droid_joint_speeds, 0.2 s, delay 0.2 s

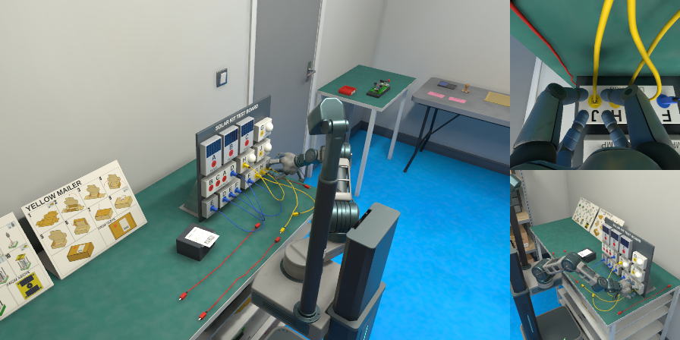R joints 108 -54 53 78 -44 7 -79, 527 -492 84, 83 3 -56, 38 72 58, 40, tips 0 -29 157, 27 0 159, 0 30 158, -29 0 158. Torso joints 585. Base. Camera -445 1043 1214, 49 -69 -53, -80 -60 4

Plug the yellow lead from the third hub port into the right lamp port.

[-0.03, 0.23, 0.05, -0.24, -0.38, 0.36, -0.09, 0.75, 0.000, 0.000, 0.000, 0.000, 0.000, 0.000, 0.000, 0.000, 0.000, 0.000, 0.000, 0.000, 0.000, 0.001, 0.000, 0.00]
